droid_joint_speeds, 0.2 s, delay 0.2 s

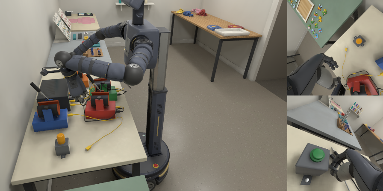R joints 60 56 -97 60 -128 73 -47, 486 -607 828, 6 -7 -100, -33 -94 4, 7, tips 15 36 124, 24 57 125, 7 58 125, -10 40 59, -21 40 54. L joints 89 70 -80 96 -80 112 -64, 442 371 1132, -24 -63 -74, 14 -78 61, 29, tips 15 -25 124, 23 -68 126, 6 -69 125, -10 -40 66, -22 -39 59. Torso joints 799. Base. Camera 394 1354 1711, -24 -82 -52, -96 26 4

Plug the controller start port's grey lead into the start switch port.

[-0.01, 0.13, 0.01, 0.22, -0.09, -0.06, 0.16, 1.00, 0.000, 0.000, 0.000, 0.000, 0.000, 0.000, 0.000, 0.000, 0.000, 0.000, 0.000, 0.000, 0.000, 0.000, 0.000, 0.00, 0.00, 0.00, -0.01, 0.00, 0.00, -0.02, 0.70, 0.000, 0.000, 0.000, 0.000, 0.000, 0.000, 0.000, 0.000, 0.000, 0.000, 0.000, 0.000, 0.000, 0.000, 0.000, 0.000, 0.000, 0.000, 0.00]
